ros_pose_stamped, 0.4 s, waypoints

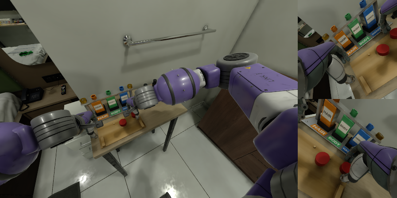R 508 -125 23, 0 0 -100, 100 9 0, 47, tips 15 16 124, 24 77 125, 6 78 125, -10 40 66. L 487 67 52, 0 0 -100, -100 10 0, 47, tips 15 -16 124, 24 -78 125, 6 -78 125, -10 -40 66. Base. Head -29 45. Camera 184 -39 455, 62 -34 -70, -48 -88 0
right_pose: {position: {x: 0.5077, y: -0.1250, z: 0.0227}, orientation: {x: 0.676, y: 0.737, z: 0.001, w: 0.000}}
right_gripper: {position: 0.0468}
right_thumb: {thumb_x: 0.0146, thumb_y: 0.0160, thumb_z: 0.1244}
right_index: {index_x: 0.0239, index_y: 0.0773, index_z: 0.1251}
right_middle: {middle_x: 0.0058, middle_y: 0.0783, middle_z: 0.1255}
right_ring: {ring_x: -0.0100, ring_y: 0.0405, ring_z: 0.0658}
left_pose: {position: {x: 0.4874, y: 0.0669, z: 0.0518}, orientation: {x: 0.672, y: -0.741, z: 0.000, w: 0.001}}
left_gripper: {position: 0.0473}
left_thumb: {thumb_x: 0.0150, thumb_y: -0.0156, thumb_z: 0.1244}
left_index: {index_x: 0.0237, index_y: -0.0777, index_z: 0.1253}
left_middle: {middle_x: 0.0061, middle_y: -0.0782, middle_z: 0.1252}
left_ring: {ring_x: -0.0098, ring_y: -0.0403, ring_z: 0.0659}
base: {forward: 0.0000, left: 0.0000, turn_left: 0.000}
head: {pan: -0.499, tilt: 0.781}

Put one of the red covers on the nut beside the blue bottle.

right_pose: {position: {x: 0.5076, y: -0.1249, z: 0.0227}, orientation: {x: 0.676, y: 0.737, z: 0.001, w: 0.001}}
right_gripper: {position: 0.0371}
right_thumb: {thumb_x: 0.0146, thumb_y: 0.0210, thumb_z: 0.1244}
right_index: {index_x: 0.0239, index_y: 0.0733, index_z: 0.1251}
right_middle: {middle_x: 0.0068, middle_y: 0.0733, middle_z: 0.1255}
right_ring: {ring_x: -0.0099, ring_y: 0.0405, ring_z: 0.0659}
left_pose: {position: {x: 0.4874, y: 0.0669, z: 0.0518}, orientation: {x: 0.671, y: -0.742, z: 0.000, w: 0.001}}
left_gripper: {position: 0.0474}
left_thumb: {thumb_x: 0.0151, thumb_y: -0.0153, thumb_z: 0.1244}
left_index: {index_x: 0.0237, index_y: -0.0773, index_z: 0.1253}
left_middle: {middle_x: 0.0060, middle_y: -0.0782, middle_z: 0.1252}
left_ring: {ring_x: -0.0098, ring_y: -0.0405, ring_z: 0.0655}
base: {forward: 0.0000, left: 0.0000, turn_left: -0.001}
